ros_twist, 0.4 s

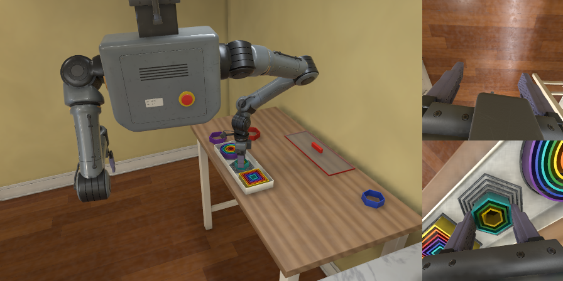R 252 -316 897, -1 -1 -100, 94 -35 0, 57. L 231 317 971, 0 0 -100, 0 -100 0, 94. Base. Camera -957 14 1753, 85 -13 -51, -18 -98 -5

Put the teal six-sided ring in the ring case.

right_twist: {linear: {x: 0.000, y: 0.001, z: -0.002}, angular: {x: 0.00, y: 0.00, z: 0.00}}
right_gripper: {position: 0.072}
left_twist: {linear: {x: 0.000, y: 0.000, z: 0.000}, angular: {x: 0.00, y: 0.00, z: 0.00}}
left_gripper: {position: 0.094}
cmd_vel: {linear: {x: 0.000, y: 0.000}, angular: {z: 0.000}}
